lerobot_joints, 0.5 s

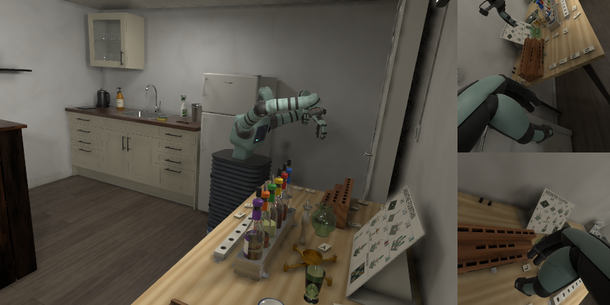R joints 132 68 -105 65 -126 102 -147, 640 -384 1159, 0 -1 -100, 70 -71 1, 31, tips 13 17 104, 18 61 105, 3 61 105. L joints 107 62 -43 116 133 -102 66, 409 62 1160, 0 0 -100, -62 78 0, 32, tips 13 -17 105, 18 -62 105, 3 -62 106. Torso joints 178. Base. Camera 1022 -1973 1448, -49 83 -25, 85 52 6
{"right_j1.pos": 132.1, "right_j2.pos": 68.4, "right_j3.pos": -105.4, "right_j4.pos": 65.1, "right_j5.pos": -125.6, "right_j6.pos": 101.8, "right_j7.pos": -147.5, "right_grip.pos": 39, "right_thumb_x.pos": 12.6, "right_thumb_y.pos": 17.3, "right_thumb_z.pos": 104.3, "right_index_x.pos": 17.9, "right_index_y.pos": 61.2, "right_index_z.pos": 104.9, "right_middle_x.pos": 3.0, "right_middle_y.pos": 61.3, "right_middle_z.pos": 105.0, "left_j1.pos": 107.0, "left_j2.pos": 62.2, "left_j3.pos": -42.5, "left_j4.pos": 116.2, "left_j5.pos": 133.1, "left_j6.pos": -102.2, "left_j7.pos": 65.9, "left_grip.pos": 40, "left_thumb_x.pos": 12.6, "left_thumb_y.pos": -17.2, "left_thumb_z.pos": 104.8, "left_index_x.pos": 18.1, "left_index_y.pos": -61.9, "left_index_z.pos": 105.4, "left_middle_x.pos": 3.0, "left_middle_y.pos": -62.2, "left_middle_z.pos": 105.5, "t1.pos": 178.3, "forward.pos": 0.0, "left.pos": 0.0, "turn_left.pos": 0.0}

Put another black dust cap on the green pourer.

{"right_j1.pos": 132.3, "right_j2.pos": 68.6, "right_j3.pos": -105.4, "right_j4.pos": 65.5, "right_j5.pos": -125.7, "right_j6.pos": 101.9, "right_j7.pos": -147.4, "right_grip.pos": 40, "right_thumb_x.pos": 12.7, "right_thumb_y.pos": 17.2, "right_thumb_z.pos": 104.3, "right_index_x.pos": 17.8, "right_index_y.pos": 60.9, "right_index_z.pos": 104.9, "right_middle_x.pos": 3.0, "right_middle_y.pos": 61.4, "right_middle_z.pos": 104.9, "left_j1.pos": 107.2, "left_j2.pos": 62.3, "left_j3.pos": -42.5, "left_j4.pos": 116.4, "left_j5.pos": 133.3, "left_j6.pos": -102.2, "left_j7.pos": 66.1, "left_grip.pos": 40, "left_thumb_x.pos": 12.4, "left_thumb_y.pos": -17.5, "left_thumb_z.pos": 104.8, "left_index_x.pos": 18.0, "left_index_y.pos": -61.9, "left_index_z.pos": 105.4, "left_middle_x.pos": 3.0, "left_middle_y.pos": -62.2, "left_middle_z.pos": 105.5, "t1.pos": 178.3, "forward.pos": 122.1, "left.pos": -24.7, "turn_left.pos": 2.4}
